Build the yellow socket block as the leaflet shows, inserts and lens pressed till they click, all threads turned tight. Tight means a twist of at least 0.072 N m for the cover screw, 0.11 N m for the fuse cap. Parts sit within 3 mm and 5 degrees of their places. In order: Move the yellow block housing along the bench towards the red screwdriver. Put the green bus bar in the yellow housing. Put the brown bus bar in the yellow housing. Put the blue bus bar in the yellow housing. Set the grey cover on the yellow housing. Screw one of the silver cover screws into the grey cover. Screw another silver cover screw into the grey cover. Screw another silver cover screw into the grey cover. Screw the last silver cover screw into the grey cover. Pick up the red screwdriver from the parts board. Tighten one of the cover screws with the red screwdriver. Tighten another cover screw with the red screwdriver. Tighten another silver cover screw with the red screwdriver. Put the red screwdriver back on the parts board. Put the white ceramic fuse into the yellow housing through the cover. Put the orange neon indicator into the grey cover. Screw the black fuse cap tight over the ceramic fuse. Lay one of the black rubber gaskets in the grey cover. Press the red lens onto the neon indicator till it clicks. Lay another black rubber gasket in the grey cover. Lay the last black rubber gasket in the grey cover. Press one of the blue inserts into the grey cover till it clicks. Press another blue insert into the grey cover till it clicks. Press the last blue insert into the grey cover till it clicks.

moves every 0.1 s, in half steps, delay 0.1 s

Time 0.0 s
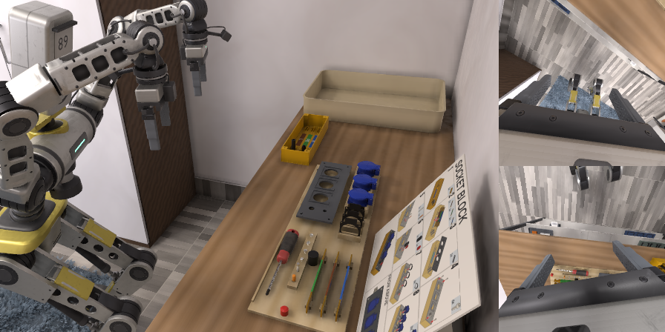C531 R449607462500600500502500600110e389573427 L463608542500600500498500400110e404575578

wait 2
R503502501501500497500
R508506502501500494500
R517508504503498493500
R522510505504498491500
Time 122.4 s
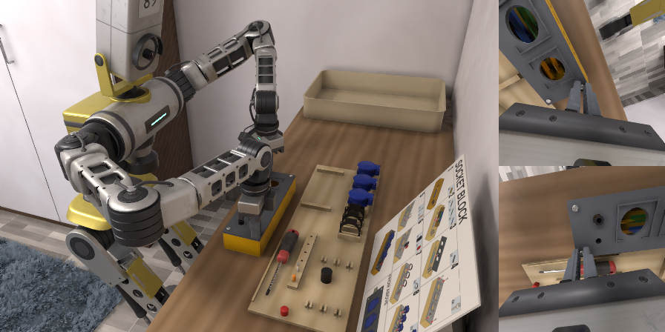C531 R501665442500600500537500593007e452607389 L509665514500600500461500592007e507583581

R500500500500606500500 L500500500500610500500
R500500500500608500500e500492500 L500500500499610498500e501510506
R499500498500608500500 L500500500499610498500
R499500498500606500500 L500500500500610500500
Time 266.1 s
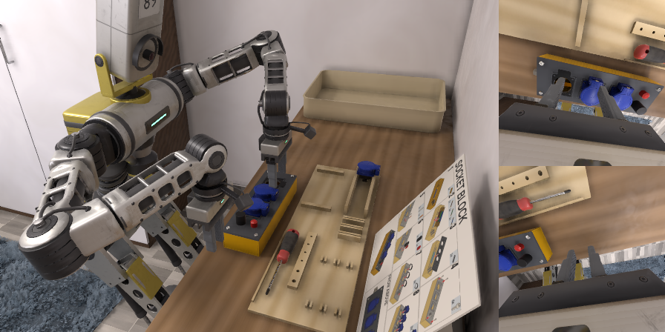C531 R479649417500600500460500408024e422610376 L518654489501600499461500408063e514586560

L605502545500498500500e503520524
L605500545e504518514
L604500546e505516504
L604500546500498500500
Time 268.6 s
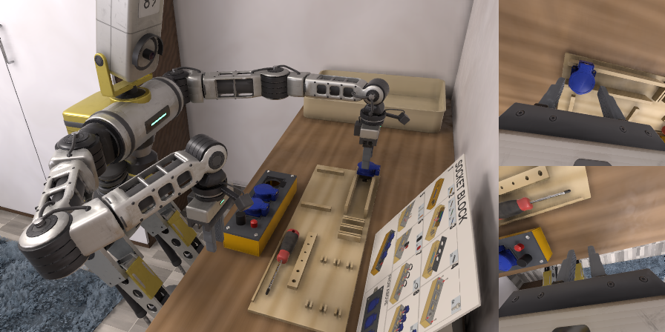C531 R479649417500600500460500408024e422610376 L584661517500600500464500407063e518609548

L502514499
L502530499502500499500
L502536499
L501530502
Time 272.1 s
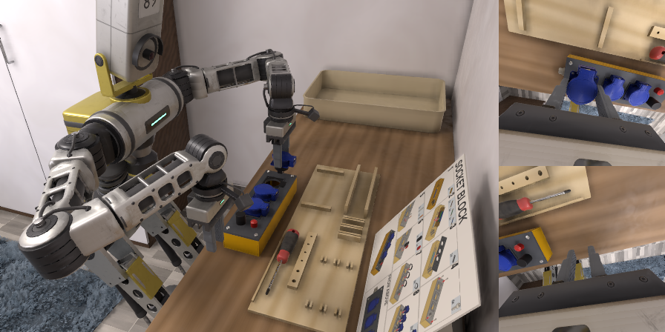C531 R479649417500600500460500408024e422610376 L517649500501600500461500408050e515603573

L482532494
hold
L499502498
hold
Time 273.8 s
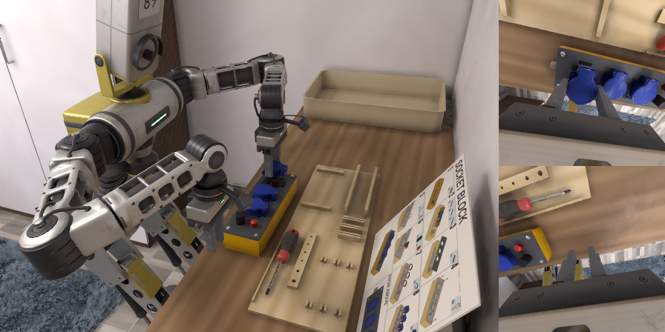C531 R479649417500600500460500408024e422610376 L513656499501600500461500408050e516605571

L500518500
L500518500
L500518500
L501522502
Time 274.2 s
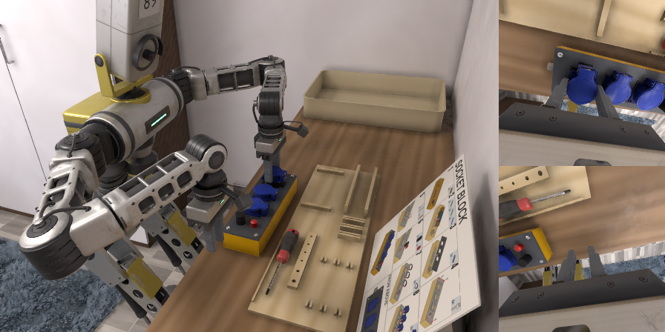C531 R479649417500600500460500408024e422610376 L513660499502600500461500408050e516607572

L501524502
L500514500
L499504498
hold
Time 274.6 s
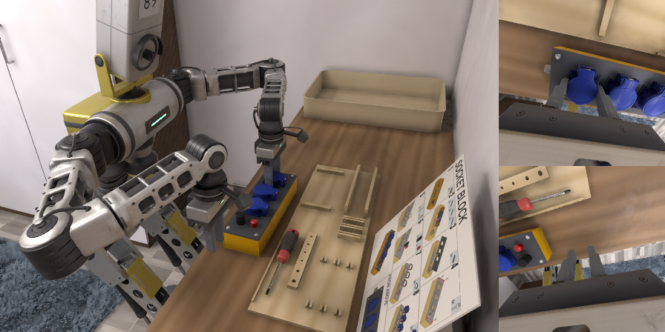C531 R479649417500600500460500408024e422610376 L513664499502600500461500408050e516610572

hold
hold
hold
hold
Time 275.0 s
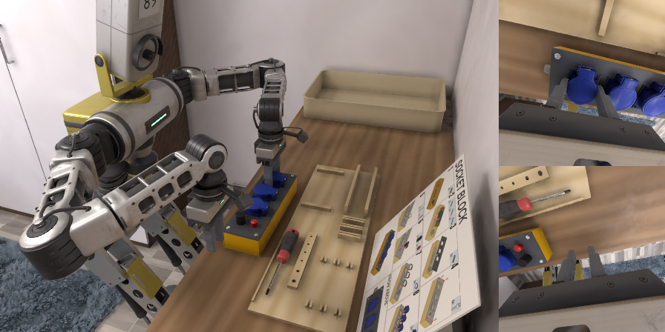C531 R479649417500600500460500408024e422610376 L513664499502600500461500408050e516610572

hold
hold
hold
L498510501
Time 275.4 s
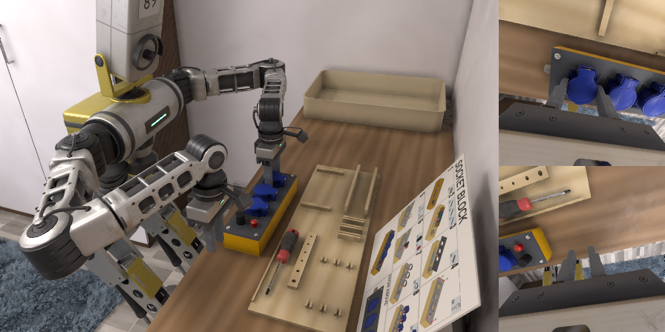C531 R479649417500600500460500408024e422610376 L513664499502600500461500408050e516610572

L498518501
L498526501
L498534501
hold
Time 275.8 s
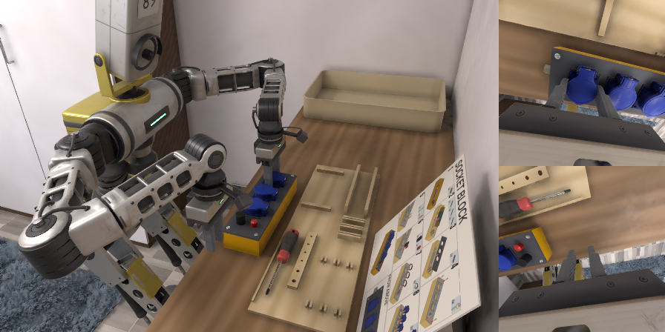C531 R479649417500600500460500408024e422610376 L513664499503600499461500408050e516610572

hold
L497524499
L497514499
L497504499
L497496499
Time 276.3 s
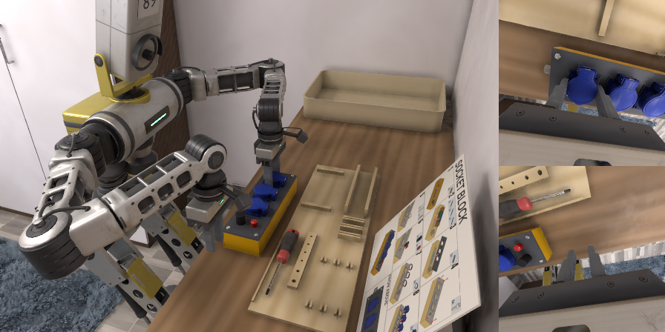C531 R479649417500600500460500408024e422610376 L513664499503600499461500408050e516610572

L497494499
hold
hold
hold
L500498500
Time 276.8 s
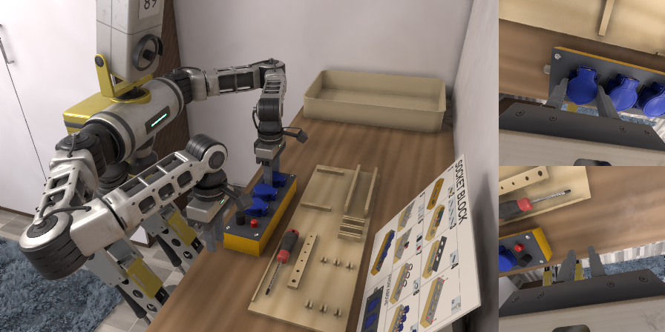C531 R479649417500600500460500408024e422610376 L513664499502600500461501408050e516610572

L500500500500500500510
L500500500500500500508
hold
L500502500
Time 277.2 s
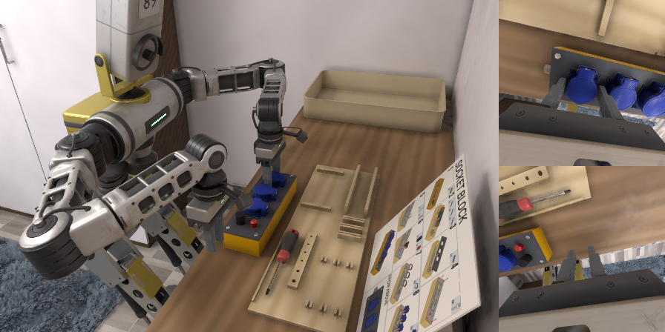C531 R479649417500600500460500408024e422610376 L513664499503600499461500408058e516610572

L498498501
L498474501
L502448503
L505440520501500502500
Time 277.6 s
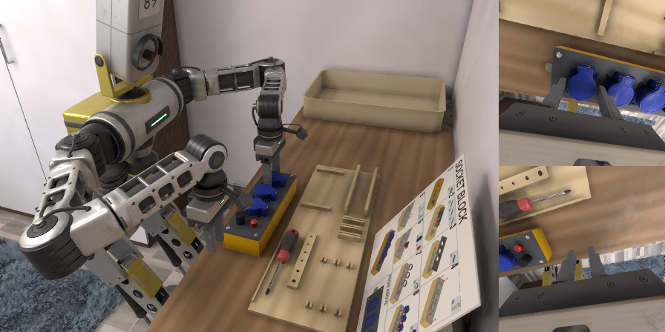C531 R479649417500600500460500408024e422610376 L513660499502600499461500408058e516609572

L509442537
L513446551
L514452557499502503500e478478551
L513464548
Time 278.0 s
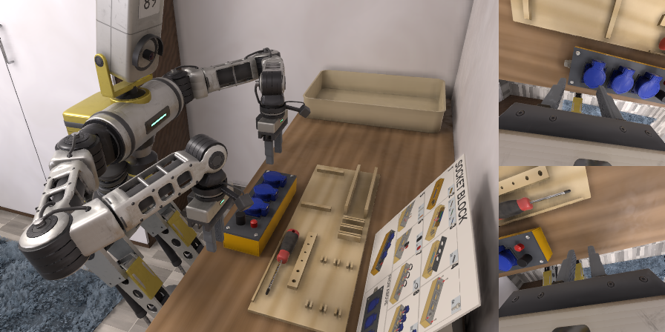C531 R479649417500600500460500408024e422610376 L515647508501600500461500408058e514604578

L508476532501500502500
L504490514
L502498503
L500500500
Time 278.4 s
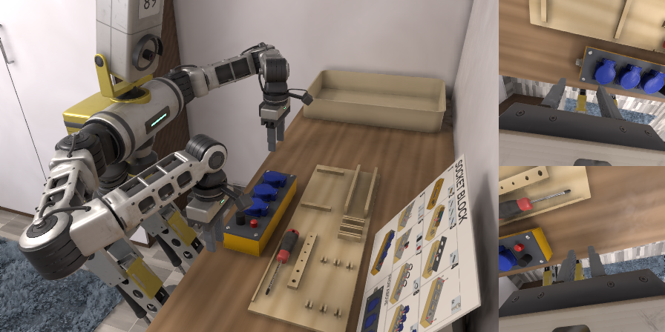C531 R479649417500600500460500408024e422610376 L516643514500600500461500408058e511601585

hold
hold
hold
hold
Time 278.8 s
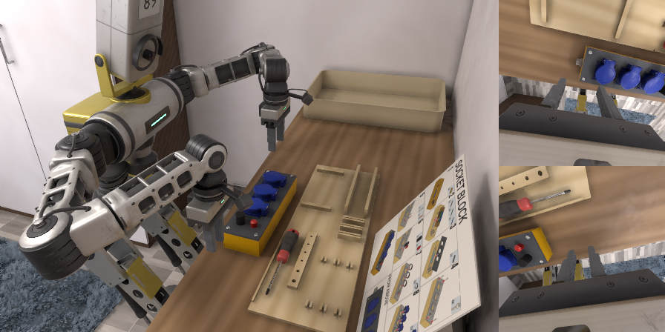C531 R479649417500600500460500408024e422610376 L516643514500600500461500408058e511601585

hold
hold
hold
hold
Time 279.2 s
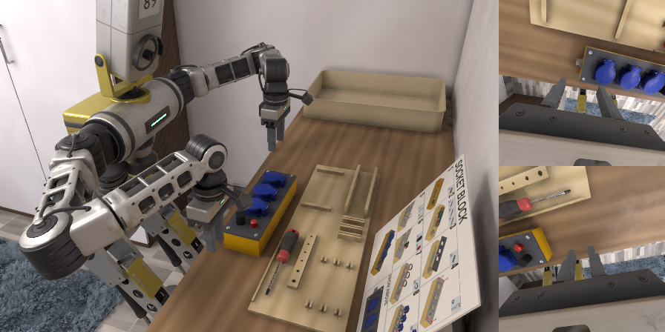C531 R479649417500600500460500408024e422610376 L516643514500600500461500408058e511601585

done
